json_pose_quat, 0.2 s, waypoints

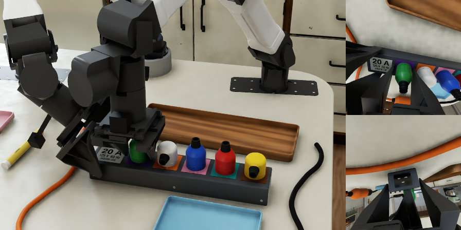R 414 -7 30, 6 76 -64, -100 9 1, 75. L 411 61 52, 11 -1 -99, 10 99 0, 45. Camera 1127 253 601, -83 -15 -54, -16 99 -3
{"right": {"position": [0.414, -0.007, 0.030], "rotation": [0.309, -0.609, 0.671, 0.289], "gripper": 0.075}, "left": {"position": [0.411, 0.061, 0.052], "rotation": [0.056, 0.051, 0.997, -0.001], "gripper": 0.045}}

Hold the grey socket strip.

{"right": {"position": [0.414, -0.006, 0.030], "rotation": [0.309, -0.608, 0.672, 0.290]}, "left": {"rotation": [0.056, 0.052, 0.997, -0.001]}}
